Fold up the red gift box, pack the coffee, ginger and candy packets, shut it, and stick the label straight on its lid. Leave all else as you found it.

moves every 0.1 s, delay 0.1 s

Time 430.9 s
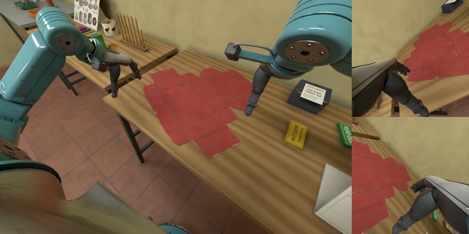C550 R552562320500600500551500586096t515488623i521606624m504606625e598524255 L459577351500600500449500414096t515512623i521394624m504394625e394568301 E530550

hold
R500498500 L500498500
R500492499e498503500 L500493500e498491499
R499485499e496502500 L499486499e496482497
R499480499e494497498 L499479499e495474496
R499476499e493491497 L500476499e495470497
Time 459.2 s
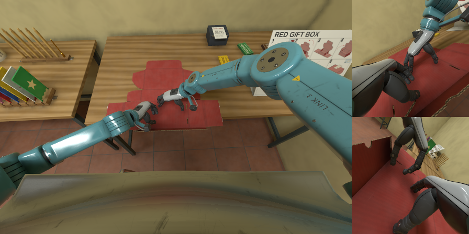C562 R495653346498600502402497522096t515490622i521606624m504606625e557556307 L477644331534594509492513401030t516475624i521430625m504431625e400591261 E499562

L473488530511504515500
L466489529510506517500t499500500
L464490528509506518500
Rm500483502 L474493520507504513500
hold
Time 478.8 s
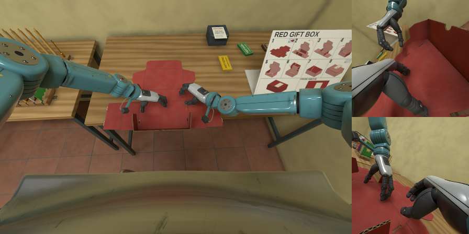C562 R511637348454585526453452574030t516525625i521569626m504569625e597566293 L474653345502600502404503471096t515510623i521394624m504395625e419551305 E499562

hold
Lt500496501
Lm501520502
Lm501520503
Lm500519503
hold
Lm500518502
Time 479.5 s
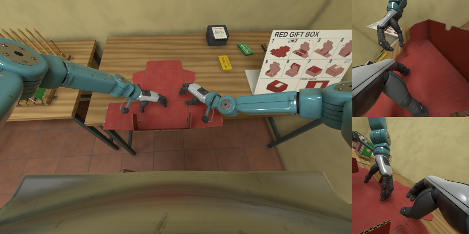C562 R511637348454585526453452574030t516525625i521569626m504569625e597566292 L474653345503600502404503472096t515510623i521394624m504395626e419552305 E499562

hold
Lm501517502
hold
hold
Lm500516502
hold
hold
Lt501496501m500515502
hold
Lm501514502
hold
hold
Lm500514502
Lm500513502
hold
hold
hold
Lm500512502
hold
hold
Lt502497501
hold
Lm501511502
hold
hold
hold
hold
Lm500511503
hold
Lm500510503
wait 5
Lm499510502
hold
hold
Lt502498500
hold
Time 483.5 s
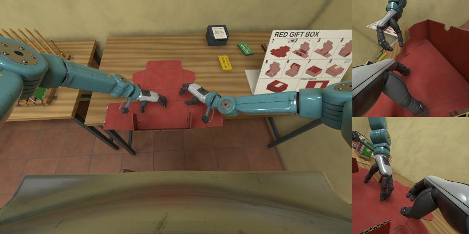C562 R511637348454585526453452574030t516525625i521569626m504569625e597566293 L473653345502600502404502472096t515509623i521394624m504394625e419551305 E499562

Lm500509502
R504501504501501499500 L497511496
R518502512503501497500 L502503497
R531503520505502495500e510496496 L507497496501495503500
R537503523506502494500e510497495 L509496491508484504500t500501501
R535503523506502494500e508499495 L508496484514474503500t499503501m501504501
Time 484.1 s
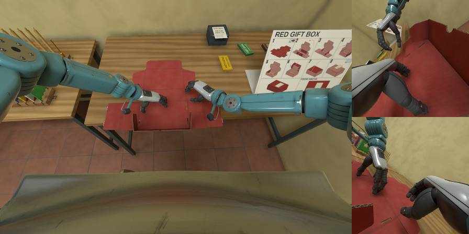C562 R524638356460586533451450572030t516525625i521569626m504569625e601565290 L476652342498600509409502458095t517509623i521394624m504403627e418549304 E499562

R532507525505502494500e502503496 L509497482516467501500m500494499e475523484
R528511529504502495500e495506500 L510498483514464499500t499503499m500492498
R524515532504502495500e486507505 L512498486512463496500m500492498
R520517532503502495500 L512499488510465494500
R511517523502501496500 L508501492508478494500
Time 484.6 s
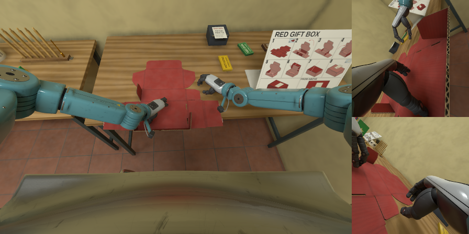C562 R537644370469586539449450570030t516525625i521569626m504569625e597567292 L481651335492596526446518418096t515512623i521394624m504394625e413565297 E499562

R502516514 L503503497506491496500
R497516509 L500505499506498497500
R496515507 L500505499505500497500
R492510504500499500500 L500505500504501498500t504498501
R486504501500498500500 Lt505498501
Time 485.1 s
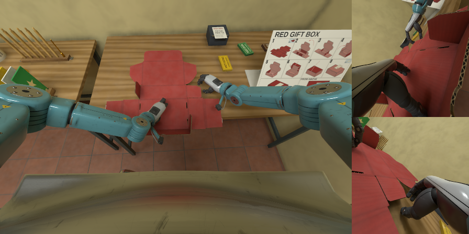C562 R536650375470586540448450569029t516525625i521569626m504569625e586571295 L482651334495594533454528416096t512514622i521394624m504394625e413571293 E499562

R484502500500497500500
R485502500500497500500t500499500 L500502501499500500500t506497501
R489501499t500498500 L500503501494500503500
L500504502490500506500t506497501
Rt500497500 L501505502487500507500
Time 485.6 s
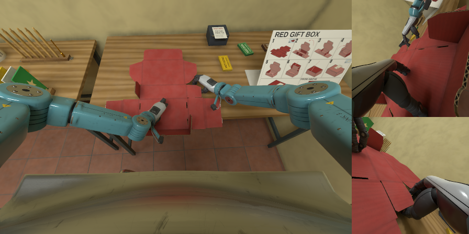C562 R530651375468586539445450567029t515526624i521569626m504569625e583572296 L482652334489596524453517414096t515512623i521394624m504393625e414569295 E499562

R500501500500499500500 L501505502486500507500t505498500e515485514
L501505502486500507500t505498500
Rt501496500 L501504502487500507500t504498500
L501503501492500504500t504497500
L500504500496500502500t499500501
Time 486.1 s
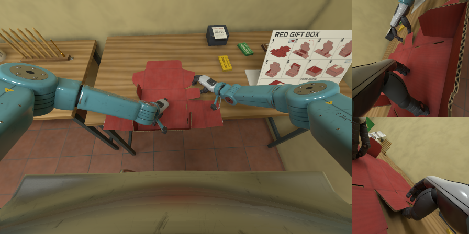C562 R530651375468586539445450567030t515524624i521569626m504569625e582572296 L482653335480598506452496412096t520509623i521394624m503393625e421562301 E499562

Rt501497501 Lt496502501
Lt496503500i501501500m502501501
hold
hold
R498500499499500500500 L494505503497512501500i501501501m503500501
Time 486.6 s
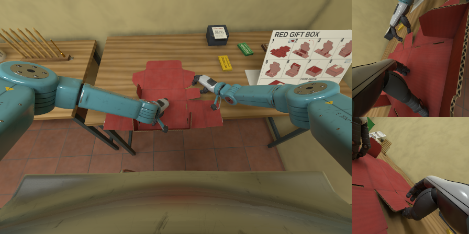C562 R530651375468587539445450567030t515524624i521569626m504569625e582572296 L482653335480598507451496413096t516512623i520394624m503394625e421562301 E499562

R496497497498500501500 L489505506497525502500
R494495496497500501500 L487505508496531502500
R494493497 L488505509496531502500i501501500
R494493498499500501500t502501500 L489506511497531501500m503496501
R494492500499500501500t503502500 L490507511498530500500i501501500
